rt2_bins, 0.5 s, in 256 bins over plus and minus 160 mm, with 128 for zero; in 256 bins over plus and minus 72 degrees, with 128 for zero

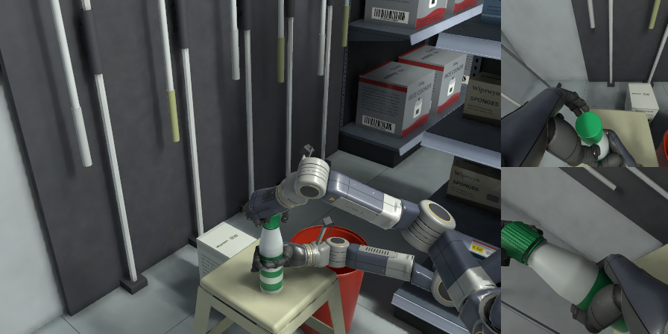R 662 237 573, -10 99 13, 99 10 5, 12, tips 18 24 122, 21 56 122, 5 45 122, -11 55 119, -27 72 109. L 660 201 695, 20 -37 -91, -88 -47 0, 56, tips 15 -12 124, 24 -82 126, 6 -83 125, -10 -40 66, -21 -39 60. Camera -23 996 1415, 60 -64 -48, -74 -67 -2

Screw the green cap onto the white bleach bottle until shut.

0 128 128 128 128 128 128 254 128 128 128 128 129 130 128 128 128 128 128 128 129 127 128 128 128 128 128 128 128 120 128 125 128 128 130 128 128 130 128 128 128 128 128 128 128
